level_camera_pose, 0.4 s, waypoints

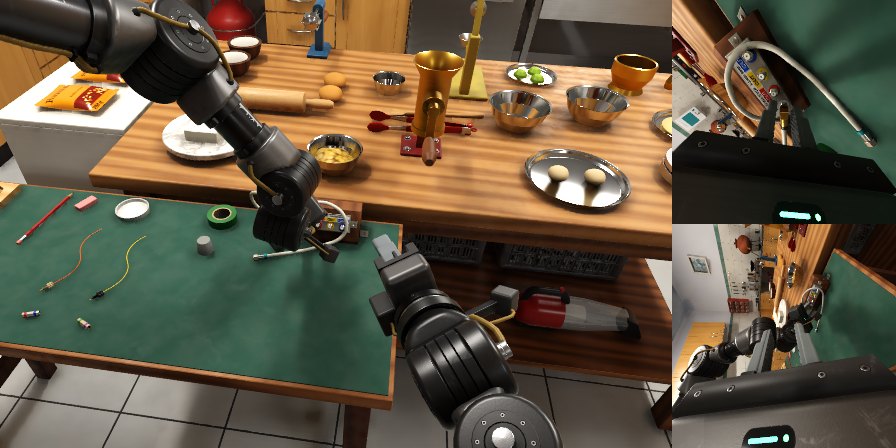R 73 426 434, -21 25 95, 38 91 -16, 30. L -51 630 733, 11 64 76, -76 54 -35, 21. Camera 683, 1 65 76, 100 -2 0
R518606358479525595538591484030 L487657433511564576424554465021

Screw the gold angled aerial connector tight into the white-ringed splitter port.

L487657433511564576445568451018
